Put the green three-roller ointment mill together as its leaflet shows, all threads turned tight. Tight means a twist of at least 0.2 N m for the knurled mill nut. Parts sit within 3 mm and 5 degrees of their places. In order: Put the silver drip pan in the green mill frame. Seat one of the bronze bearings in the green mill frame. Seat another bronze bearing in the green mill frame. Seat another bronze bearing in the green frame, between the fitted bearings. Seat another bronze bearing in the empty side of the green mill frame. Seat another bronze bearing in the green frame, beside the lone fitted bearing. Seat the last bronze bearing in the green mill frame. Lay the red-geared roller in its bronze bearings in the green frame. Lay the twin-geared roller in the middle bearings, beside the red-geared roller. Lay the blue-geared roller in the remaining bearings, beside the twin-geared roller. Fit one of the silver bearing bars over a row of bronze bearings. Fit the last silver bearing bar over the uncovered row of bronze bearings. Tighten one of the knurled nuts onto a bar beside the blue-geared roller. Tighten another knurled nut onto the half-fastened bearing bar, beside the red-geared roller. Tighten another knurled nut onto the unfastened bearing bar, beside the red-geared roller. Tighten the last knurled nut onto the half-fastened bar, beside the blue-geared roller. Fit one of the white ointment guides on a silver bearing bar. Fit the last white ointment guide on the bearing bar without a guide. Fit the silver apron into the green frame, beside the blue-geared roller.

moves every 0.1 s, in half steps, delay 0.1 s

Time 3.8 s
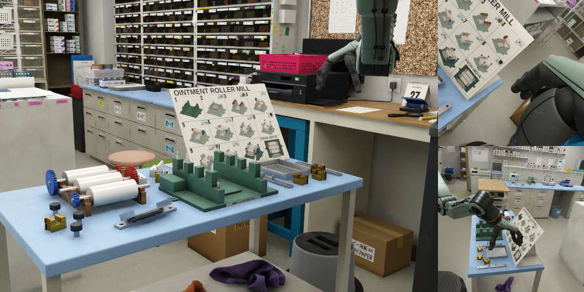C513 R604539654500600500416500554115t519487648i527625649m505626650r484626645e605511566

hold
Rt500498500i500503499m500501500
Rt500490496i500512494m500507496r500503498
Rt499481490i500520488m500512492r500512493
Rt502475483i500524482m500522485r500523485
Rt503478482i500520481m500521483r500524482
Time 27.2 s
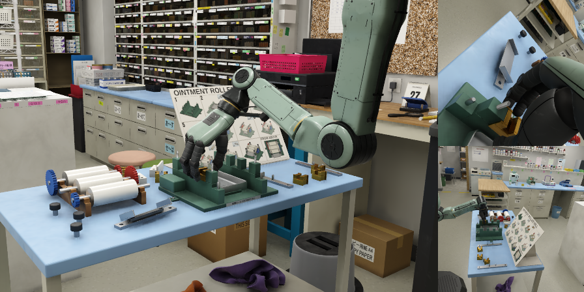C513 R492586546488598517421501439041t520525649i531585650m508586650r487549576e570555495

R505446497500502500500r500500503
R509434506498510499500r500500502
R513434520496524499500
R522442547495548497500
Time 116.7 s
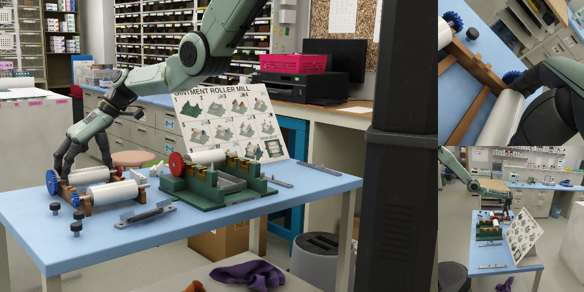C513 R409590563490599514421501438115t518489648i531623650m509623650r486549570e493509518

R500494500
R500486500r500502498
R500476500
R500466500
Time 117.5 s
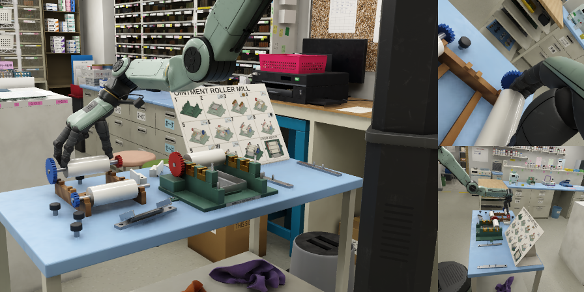C513 R410579563491599514418501443115t519489648i531623650m509623650r486552567e498515513

R531442500498536499500
R541450503498544499500
R545456502496548499500
R551456501496556499500
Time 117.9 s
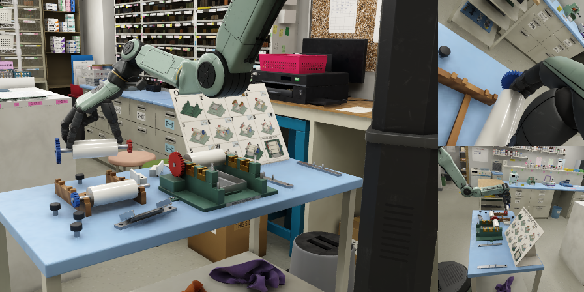C513 R418567563496599515404500470115t519489648i531623650m509623650r486552567e507522505

R562462502498568499500
R567466504498574501500
R567472504496574501500
R567476506496574501500
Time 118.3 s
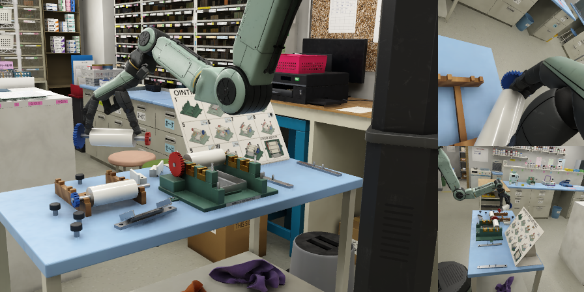C513 R432560564502599512403500522115t519489648i531623650m509623650r486552567e518529493

R565480505498576501500
R565484505498578499500
R567486506498578501500
R569488506499578502500
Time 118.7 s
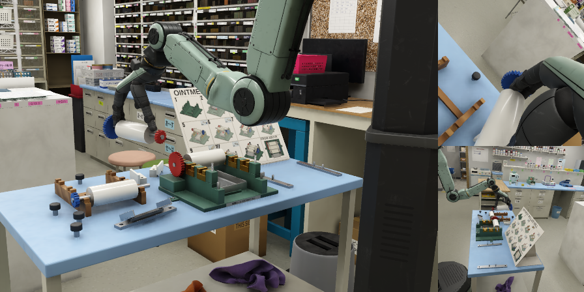C513 R447557565506600505432500573115t519489648i531623650m509623650r486552567e524532485

R571492505499580502500
R573492505499582502500
R575494506499582502500
R578496504499582502500
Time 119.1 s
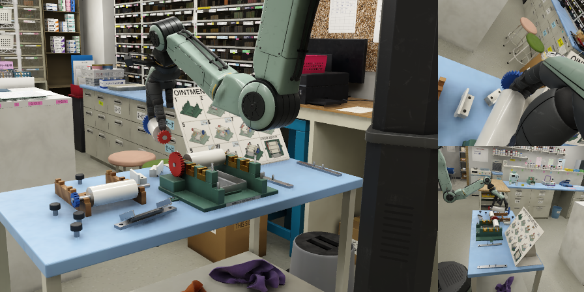C513 R464556566504600500488500599115t519489648i531623650m508623650r486552567e527532481

R582502503499582502500
R588506505502582501500
R598512506502582501500
R600520506502576501500
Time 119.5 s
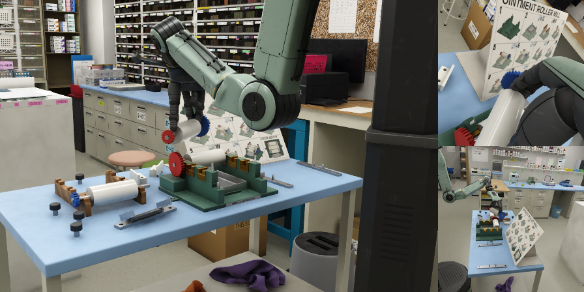C513 R483557567501600499550500587115t519489648i531623650m508623650r486552567e527532482

R584532504500556500500
R560538502501534498500
R531538500501516496500
R508532500
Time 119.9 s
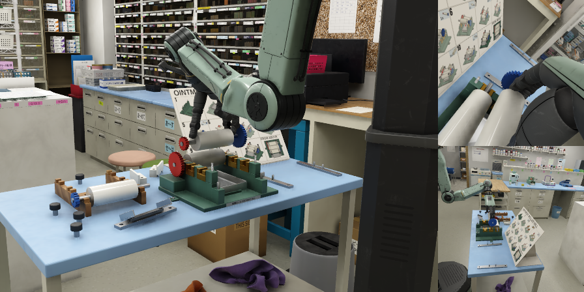C513 R499565567499600500579501562115t519489648i531623650m508623650r486552567e530533481

R500518500
hold
hold
hold
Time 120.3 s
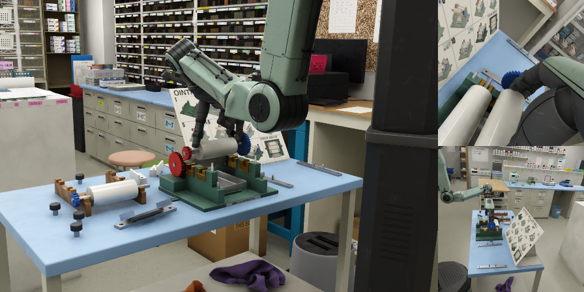C513 R499569568500600500579500562115t519489648i531623650m508623650r486552567e530533480

Rt501543504m500479501
hold
R498496499498500501500
R500498500
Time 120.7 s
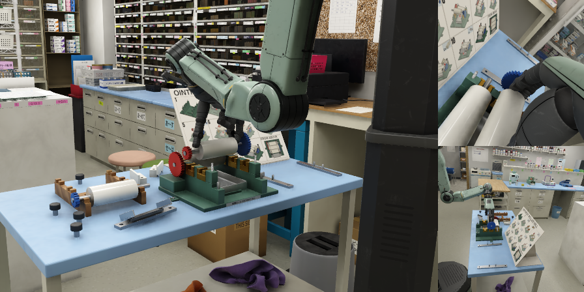C513 R499569567500600500579500562115t519489648i531623650m508623650r486552567e530533481

R502502501499500502500
R501510498
R501518498
R501522498
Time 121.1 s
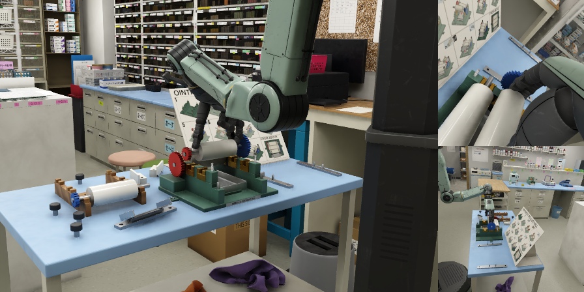C513 R499571567499600499579502562115t519489648i531623650m508623650r486552567e531533480

R500520500
R500518500
R500516500
R501514498
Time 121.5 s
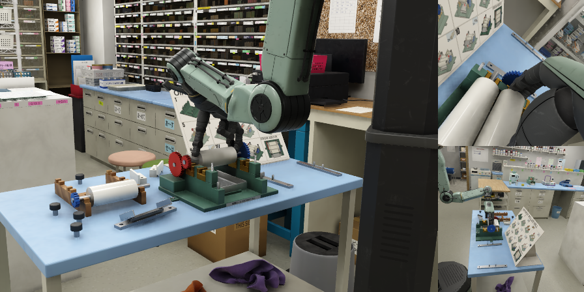C513 R499577567499600499579502562115t519489648i531623650m508623650r486552567e531533479

R501508498
R500504500
R500500500
hold
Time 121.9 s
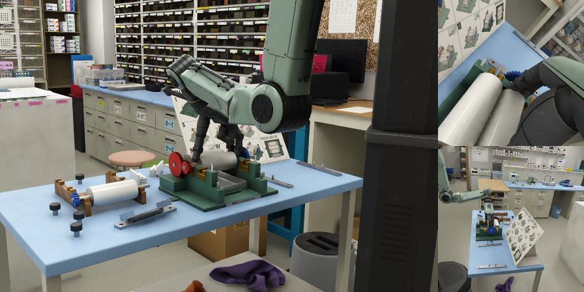C513 R499579567499600499579502562115t519489648i531623650m508623650r486552567e532533479

hold
Rt496503500i501511496m500510499
Rt494483493i502513495m501514497
Rt494477489i503513495m501516496
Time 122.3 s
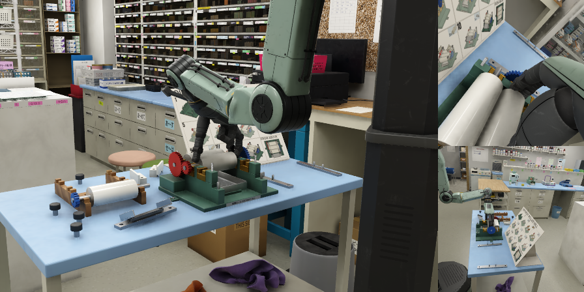C513 R499579567499600499579501562115t516489647i531631647m509630650r486552567e532533479

R501504498t497478490i502510495m500512497
Rt500494497i498502499m498501500
R500502500t501507503i496497501m497496502
Rt501510505i496498501m497494502
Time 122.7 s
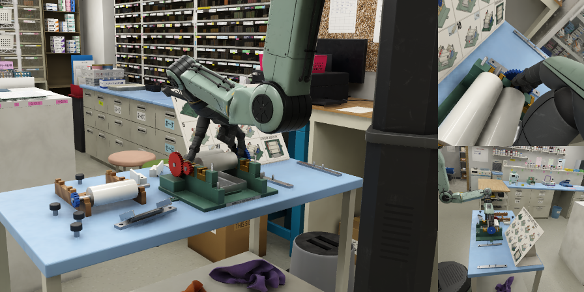C513 R499580567499600499579502562115t513471640i531635645m507638648r486552567e532533479

hold
Rt500504502i499502499
hold
hold
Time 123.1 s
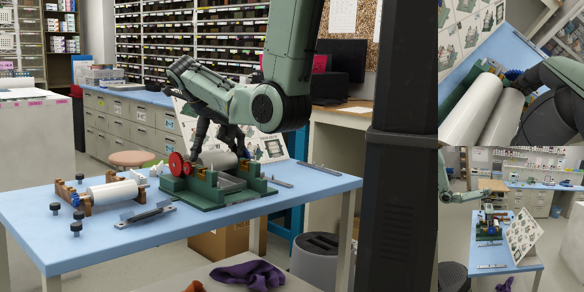C513 R499579567499600499579502562115t514478643i529634646m506635649r486552567e532533479

R500472500
R497446497500496500500
R482432489500478500500
R465432478498458499500
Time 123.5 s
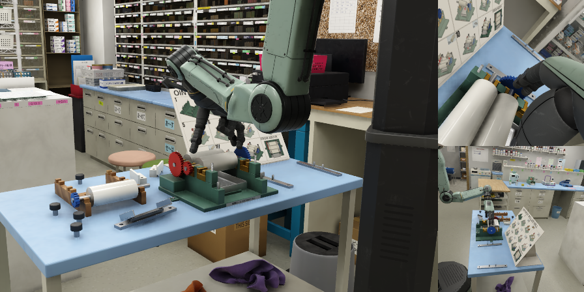C513 R497569566499600499574502567115t514478644i529634645m506635649r486552567e532533479

R444444468498436499500
R434460461500420500500
R434474459500414500500
R436484462500414500500
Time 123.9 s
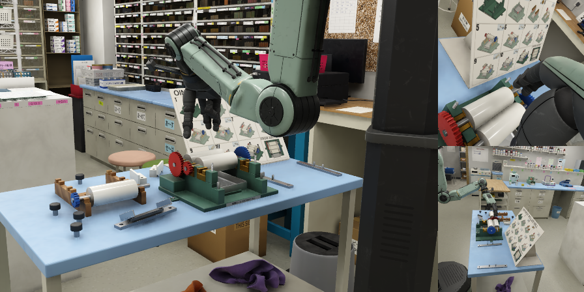C513 R484560559501600498526501596115t513478643i529634645m506635649r486552567e536534472

R437490464499414502500
R440492467499414502500
R444496468499418502500
R446500469499420504500
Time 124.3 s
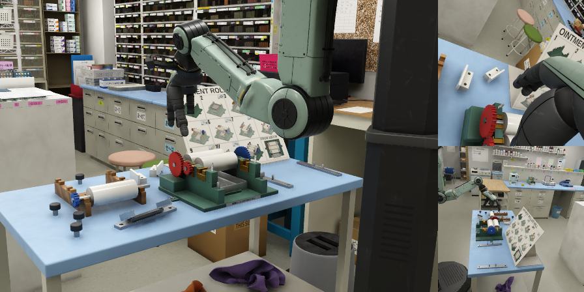C513 R471558551502600499462502593115t513478643i529634645m506634649r486552567e540534469

R448502469499420504500
R448502471499422504500
R448506471499422504500
R446510469499418502500
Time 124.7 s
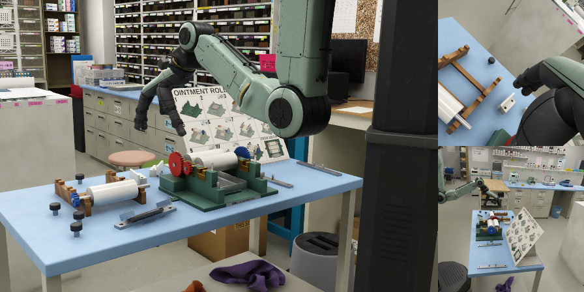C513 R460558544501600500416501554115t513478643i529634645m506634649r486552567e538534471

R444512468499416502500
R440516467498416501500
R439524465498416501500
R436532462498414501500
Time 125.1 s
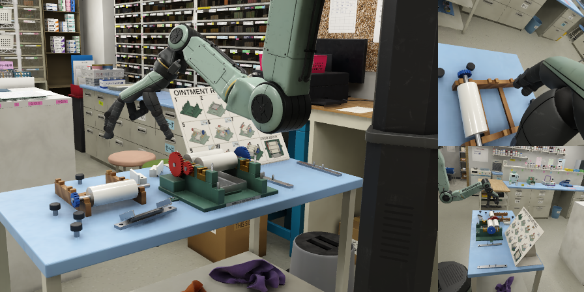C513 R448561538501600501400501501115t513478643i529634645m506634649r486552567e531533479

R439544465498418501500
R448560469496428501500
R461564477496444501500
R478554488498470501500
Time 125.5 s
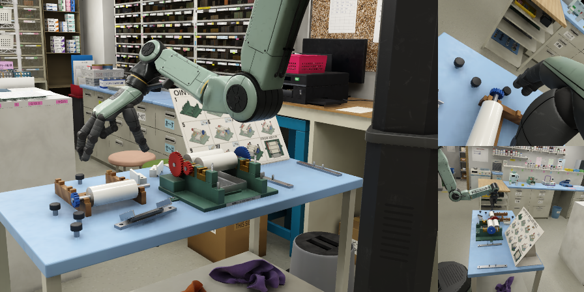C513 R436572531501600500416501445115t513478643i529634645m506634649r486552567e519530491

R493538494
R501518498
hold
hold
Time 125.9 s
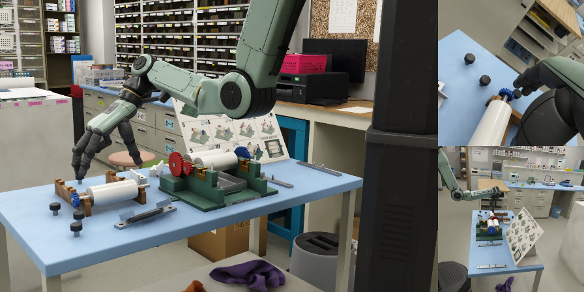C513 R434579530500600500421500439115t513478643i529634645m506634649r486552567e516529493

hold
R500524500
R502546501
R502552501
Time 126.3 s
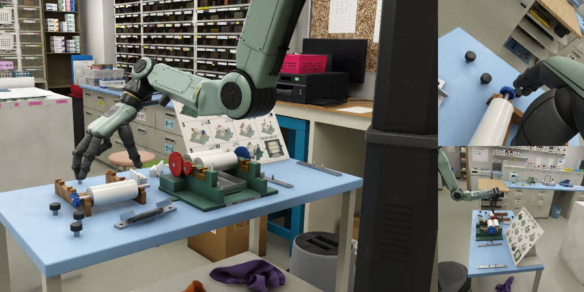C513 R434584530501600500421500439115t513478643i529634645m506634649r486552567e516529493

R500544500501498502500
R500526500
R502508501500500500500
hold
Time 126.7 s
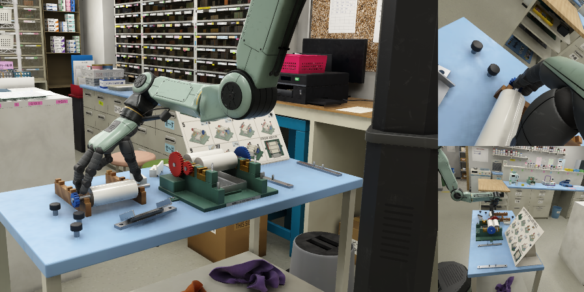C513 R435590530500600500421500438115t513478643i529634645m506634649r486552567e516529493

hold
Rt506510505i502486505m503490501r500496513
Rt506513505i502483504m503486501
hold
Rt502504501i501497501
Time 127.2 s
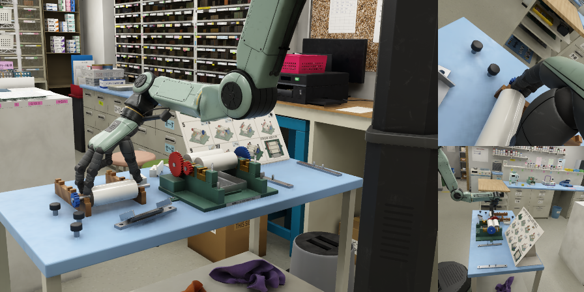C513 R435590530500600500421500438115t518486647i530623649m508624650r486548578e516529493

Rt501511504i500494502
Rt501527506i499486503m499490501r500501497
R500500500t501541506i499478504m499483501r500500496
Rt501545506i499476504m499480501
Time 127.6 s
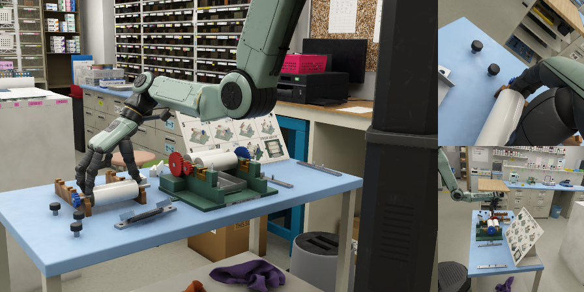C513 R435590530500600500421500438115t518487647i531623649m508623650r486549578e516529493

Rr500500497
Rt501544504m500480500r500500497
Rr500500497
Ri498475503r500501497
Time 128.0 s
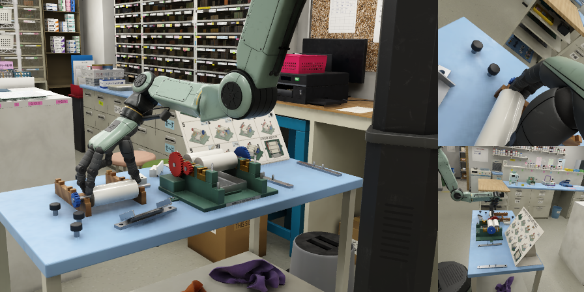C513 R435590530500600500421500438115t518488648i531623649m508623650r486548574e516529493

Rr500501497
hold
R498498499t502544504i499476503r500501497
R500494500
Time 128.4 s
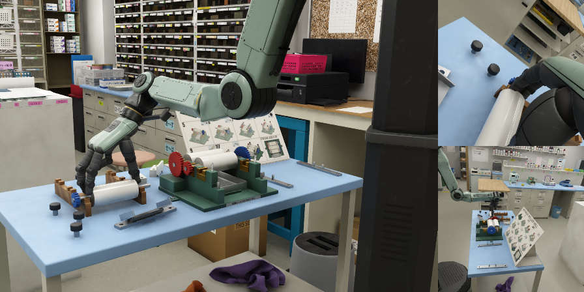C513 R435590530500600500421500438115t518488648i531622649m509622650r486550570e516529493

R500486500
R500476500r500501498
R500466500
R502458501500504500500
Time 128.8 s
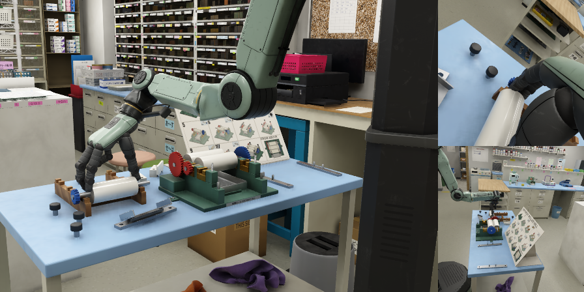C513 R435586530500600500421500438115t518488648i531622649m509622650r486551568e516529492

R508432502500516500500
R517416505500532500500
R532420511500552500500
R545432516500566500500
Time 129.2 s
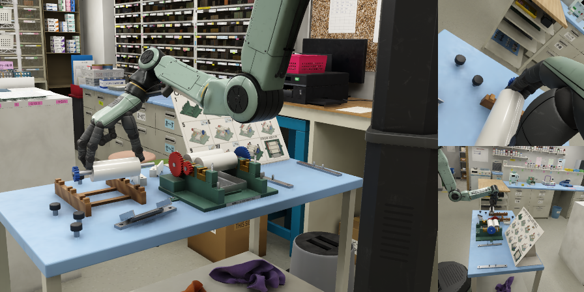C513 R438571532500600500408500460115t518488648i531622649m509622650r486551567e522531487

R555442519500572500500
R558452522500578500500
R560464522500580500500
R560472522500580500500
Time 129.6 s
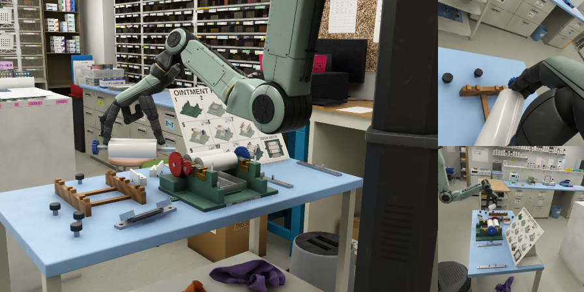C513 R451561536500600500402500518115t518488648i531622649m509622650r486551567e535534475

R558478522501580498500
R556480521501580498500
R556484521502578499500
R556488521502576499500
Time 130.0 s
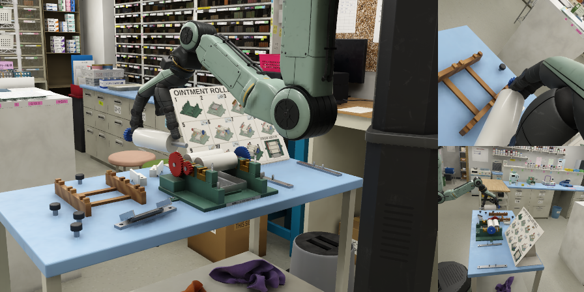C513 R464557541500600499430500572115t518488648i531622649m509622650r486551567e543534466

R556490523502578499500
R558492524501580498500
R560494524501580498500
R562496525501580496500
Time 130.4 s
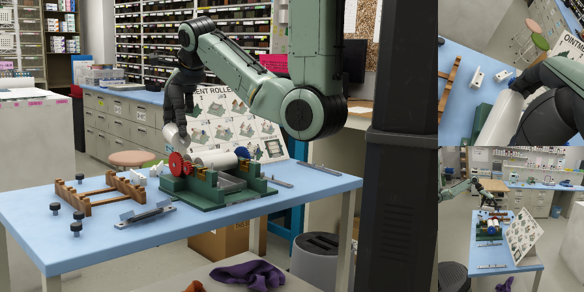C513 R477556546499600500485500599115t518488648i531622649m509622650r486551567e545533464

R566500526501582496500
R567504526501582498500
R573510528501582498500
R581516530499582496500
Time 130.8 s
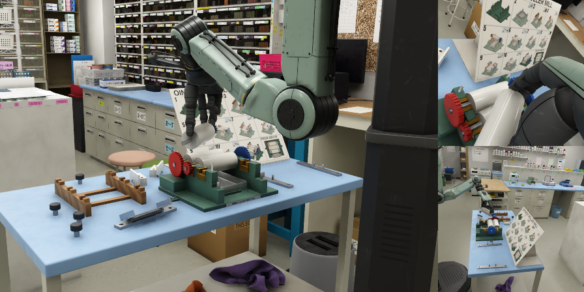C513 R493557552498600500547501589115t518488648i531622649m509622650r486551567e541534468

R577526529499570496500
R562538525499550498500
R543544516499530498500t502543504i498476503r500501500
R519540507501512496500
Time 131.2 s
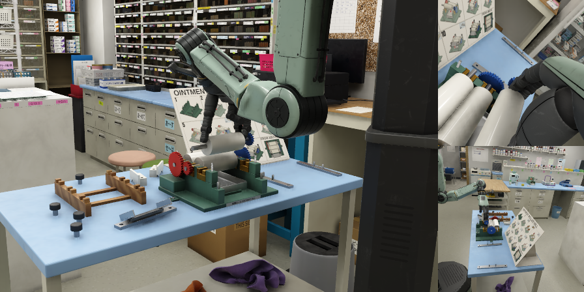C513 R507566557499600499578501563115t518488648i531622649m509622650r486551567e538534471

R504526501
R499510498
hold
R500496500500500500500
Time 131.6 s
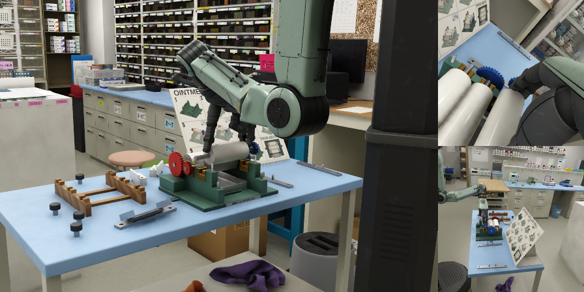C513 R507570557500600500579500562115t519488648i531622649m509622650r486552567e538534470

hold
hold
R502498499499500502500
R504500499
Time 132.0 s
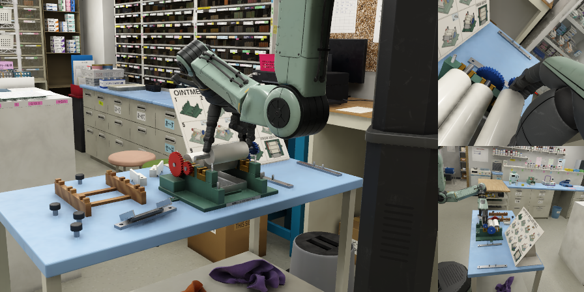C513 R507570558499600500579501562115t519488648i531622649m509622650r486552567e538534470

R502504499
R501510498
R500518500
R500520500
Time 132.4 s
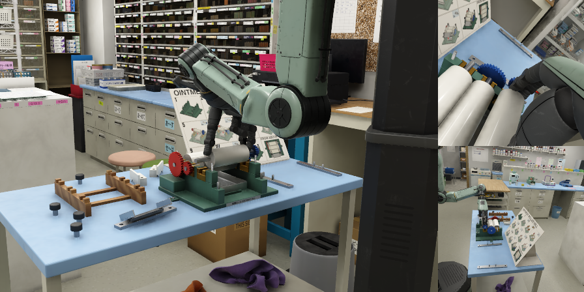C513 R507573558499600500579501562115t519488648i531622649m509622650r486552567e539534470

R501518498
R500516500
R500516500
R500512500
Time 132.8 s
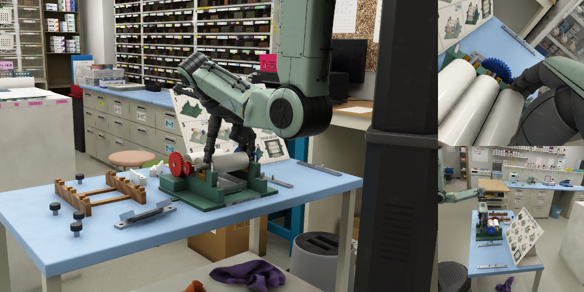C513 R507578557499600500579501562115t519488648i531622649m509622650r486552567e540534469

R500506500
R501502498
hold
hold
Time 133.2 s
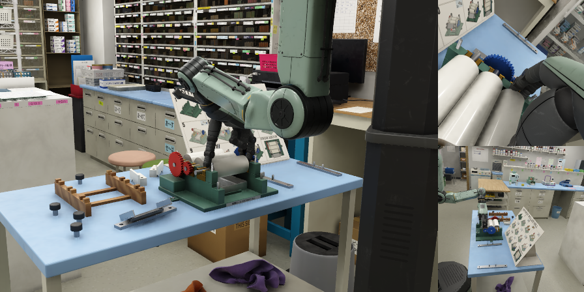C513 R507580557499600500579501562115t519488648i531622649m509622650r486552567e540534469

Rt502542504m499479500
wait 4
Rt496489496i502514495m501513498
Rt495482492i502515495m501516497
Rt495479490i503515494m501516496
R501504498i500509496m499510498
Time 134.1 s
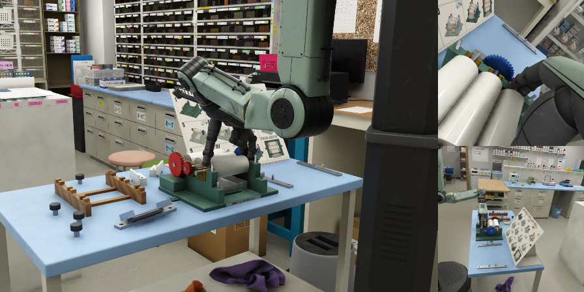C513 R507579557499600500579501562115t514473641i533636645m510636647r486552567e540534469

Rt500501500i497501499m497500501
R500502500t501508504i496496502m496496502
Rt501510505i497495503m497495502
Ri498495503
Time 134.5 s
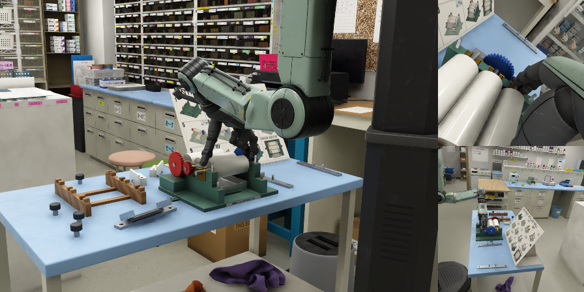C513 R507580557499600500579501562115t514475642i530635645m506635648r486552567e540534469

Ri499499501
Ri499500500
hold
hold
R502478499
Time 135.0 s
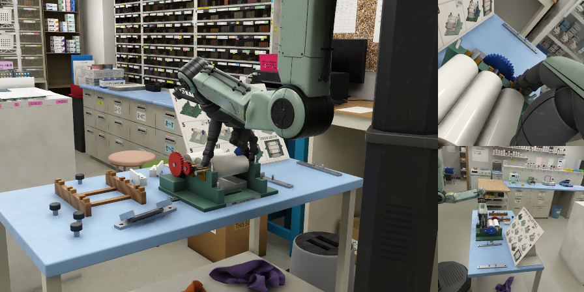C513 R507580557499600500579501562115t515478643i528634646m505635649r486552567e540534469

R506460493
R516468477
R529486462
R534496457
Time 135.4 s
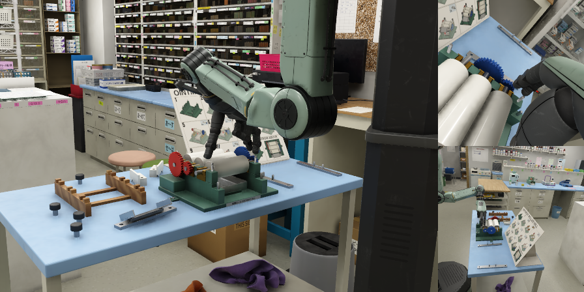C513 R511574553499600500579501562115t515478643i528634646m505635649r486552567e543534465

R531500463
R516500477
hold
hold
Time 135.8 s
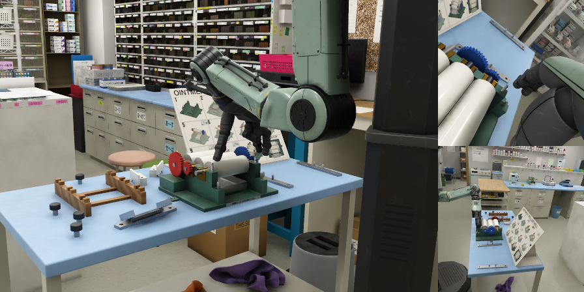C513 R515573547499600500579501562115t515478643i528634646m505635649r486552567e547533459

hold
hold
hold
Rm500498500
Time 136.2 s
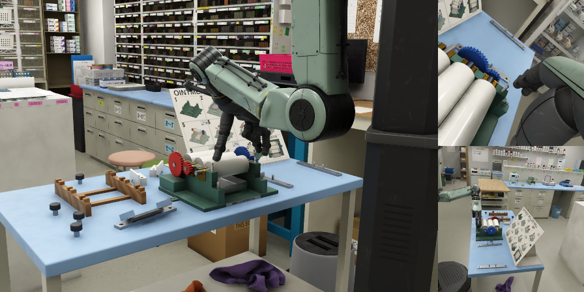C513 R515573547499600500579501562115t515478643i528634646m505635649r486552567e547533460

Rt501502501i497497501m499479500
Rt503505503i494494502m500440486r500498504
Rt504508504i492492503m502426458r500499506
Rt504507503m503445447r500497510
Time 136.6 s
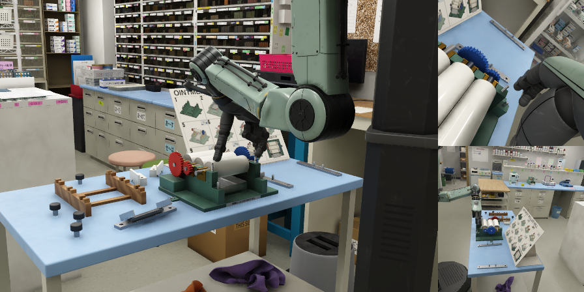C513 R515573547499600500579501562101t517483646i523629647m505577635r486550571e547533460

Rm502476456r501498508
Rr500499506
Rm500498492r500500503
hold
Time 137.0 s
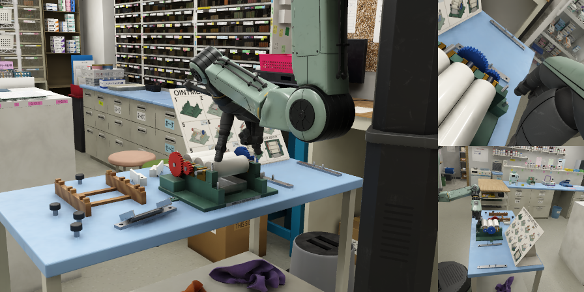C513 R515573547499600500579501562082t519487647i520624649m507553591r486549579e547533460

R518500509498498499500t500503501i500496501
R551498524498492499500t500507501i500493501
R571496536498484499500t500510501i500491501
R574496541499478498500t500511500i500492499
